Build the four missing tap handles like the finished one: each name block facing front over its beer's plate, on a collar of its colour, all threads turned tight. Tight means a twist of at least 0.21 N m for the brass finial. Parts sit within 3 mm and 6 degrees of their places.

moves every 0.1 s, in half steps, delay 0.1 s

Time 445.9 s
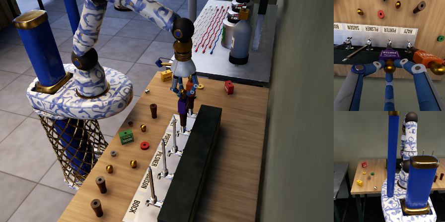C540 R510658461500600500577500564023t500481646i518510647m484509646e441571497

R500498500501604498500
R502498501501604498500
R502498501502604501500
R502500501502604501500e512502517
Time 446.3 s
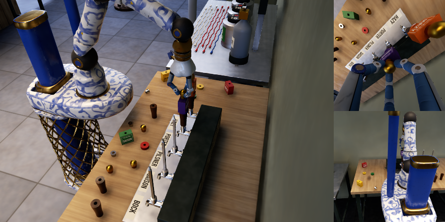C540 R510658461500600500599500488023t500481646i517510647m483509646e442571499

R502500501501606498500
R500498500501604498500
R502500501500604500500
R502500501500604500500
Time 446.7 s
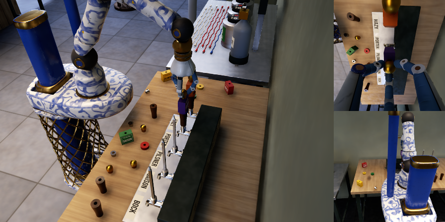C540 R510658461500600500560500420023t500481646i517510647m483509646e444571502

R502500501501604498500
R501500498501604498500
R501500498502602501500
R503500499502604501500
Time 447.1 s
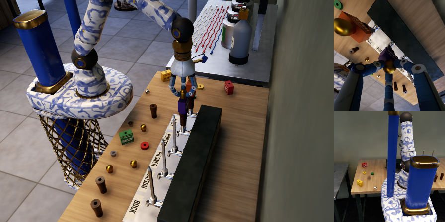C540 R510658461500600500485500401023t500481646i517510647m483509646e446572505

R501500498500606500500
R500500500500604500500
R500500500500604500500e513506524
R500500500500604500500
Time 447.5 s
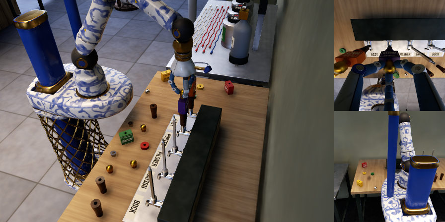C540 R510658461500600500418500442023t500481646i517511647m483509647e448573508

R500500500500604500500
R500500500500600500500t500506497i491496496m509496496
R500500500500588500500t500502499i497499499m503498499
R500500500500570500500t500499500i500501500m499500500
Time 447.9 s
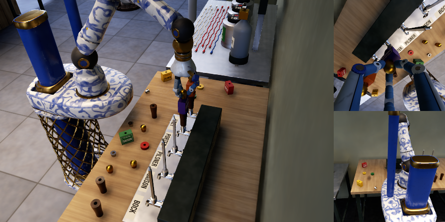C540 R511658461500600500402500517023t500481646i517511647m483509647e452575513

R500500500500540500500t500499500i501501500m499501500
Rt500498500i501501500m498501500
Rt500498500i502501500m498501500
Rt500496500i503502500m497501500
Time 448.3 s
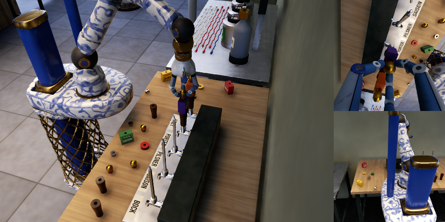C540 R511658461500600500413500549027t500479646i519512647m481511647e453575515

Rt500497500
Ri501501500m498501500
R500500500500484500500t500499500
R500500500500456500500
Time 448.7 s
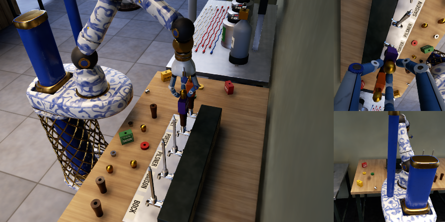C540 R511658461500600500413500549033t500476646i521513647m479512647e453575515

R498498499500430500500i500499500
R498498499500410500500
R500498500498400499500
R500500500498396499500
